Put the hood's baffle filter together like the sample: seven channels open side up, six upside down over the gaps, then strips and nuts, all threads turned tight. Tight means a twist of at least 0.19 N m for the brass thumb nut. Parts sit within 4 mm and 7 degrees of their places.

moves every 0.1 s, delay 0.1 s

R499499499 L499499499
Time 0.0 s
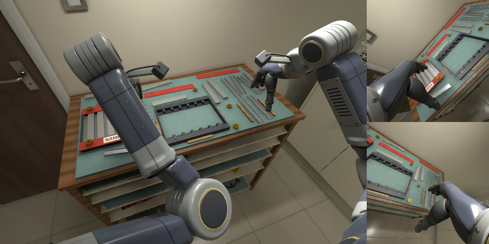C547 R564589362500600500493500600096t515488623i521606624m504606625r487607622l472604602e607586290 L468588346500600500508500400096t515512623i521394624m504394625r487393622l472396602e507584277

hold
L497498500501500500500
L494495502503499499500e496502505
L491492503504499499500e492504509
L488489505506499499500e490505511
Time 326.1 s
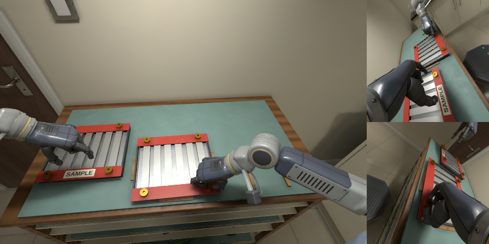C547 R521642311500600500401500514012t518528607i518566608m506544574r490541566l479539560e615595272 L423615321500600500403500476047t515496623i515411624m507457574r490460566l478461560e375577246

R501500499500516500500t500502498i500496499
R501499499500528500500t501508496i502489496m500500498r500500498l500501498
R500499498500521501500t501515493i503483492m500500497r500500497l501500497
Rt502517492i503483490m500500497l501500497
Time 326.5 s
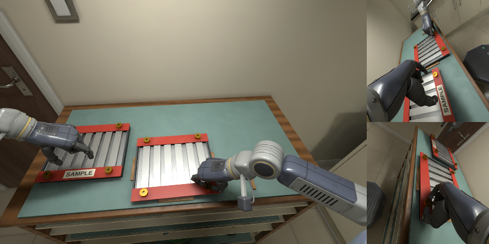C547 R522642311500600500408500539009t517530606i518564607m506544573r490541565l479539559e615597267 L423614321500600500403500476047t515496623i515411624m507457574r490460566l478461560e375577246

R500499499t503518491i503482490m500500497r500500497l501501497
Rt504518491m500500497r500500497l501500497
Rm500500497l500500498
Rm500500497r500501497l500500498
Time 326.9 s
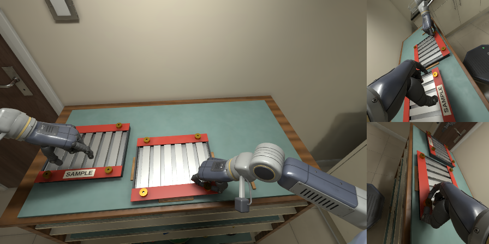C547 R521642311500600500409500541008t518530606i520564608m506544569r490541561l479539555e615598266 L423614321500600500403500476047t515496623i515411624m507457574r490460566l478461560e375577246

R500499497501505500500
R500499497500515500500m500500497r500501497l500501498
R500499497500516500500
hold
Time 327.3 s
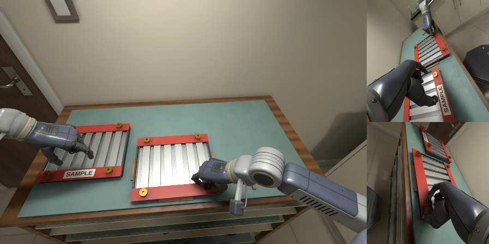C547 R522642310500600500415500553008t516531606i521564608m506544565r490542558l478540552e614601264 L423614321500600500403500476047t515496623i515411624m507457574r490460566l478461560e375577246

R500499499500502500500m500501498r500501499l500501499
Rt505516492i500484491r500501499
Rt505511495i499488494m500501498r500501498l500501499
R500499499501506501500t505508497i499491496r500501498l500501499
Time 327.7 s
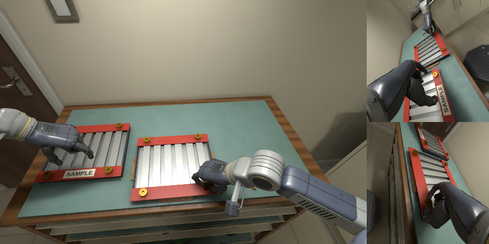C547 R521642310500600500418501557008t516531606i520563608m506545563r490542556l478541551e613603264 L423614321500600500403500476047t515496623i515411624m507457574r490460566l478461560e375577246

R500500498501515500500t505510495i500489494r500501499
R500499498500516500500t504512494i501488493
R500499499500509500500t505514493i502486493
Rt505516492i503485492m500500501
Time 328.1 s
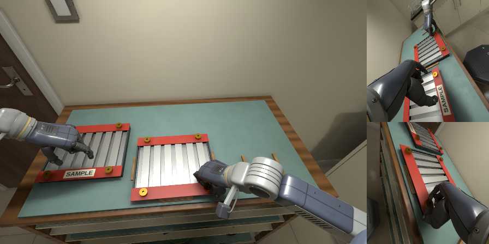C547 R521642310500600500428500570008t516531606i518563607m506545562r490543555l478542550e610607261 L423614321500600500403500476047t515496623i515411624m507457574r490460566l478461560e375577246

Rt506518491i504484491
Ri503484491
Ri498483490
Ri492484489
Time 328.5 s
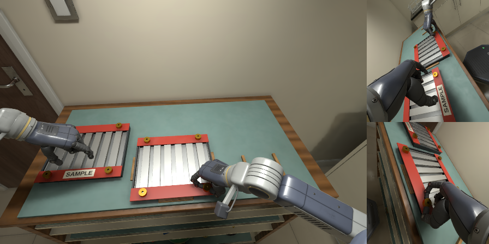C547 R521642310500600500430500571007t519531606i529561607m506545563r490543555l478542550e610608260 L423614321500600500403500476047t515496623i515411624m507457574r490460566l478461560e374577246

R500499497500507500500
R501499499500517500500t505518491i499483490
R502498500500516500500
R502498501i502484491
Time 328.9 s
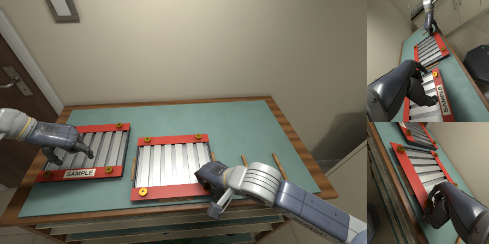C547 R521642310500600500440500580007t515531606i519563608m506545563r490543555l478542550e607612260 L423614321500600500403500476047t515496623i515411624m507457574r490460566l478461560e375577246

hold
hold
R501499500501510500500
R500499499501518500500
